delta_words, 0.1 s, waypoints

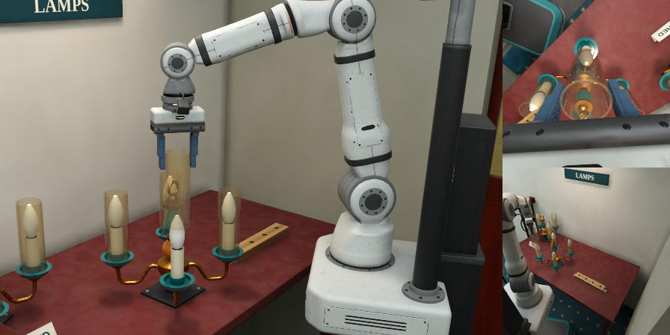R -147 410 1308, 0 100 0, -94 0 -33, 58. Camera 809, 1 30 95, 100 -4 0

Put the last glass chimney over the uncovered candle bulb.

R down 37 tipaway 0 close 4
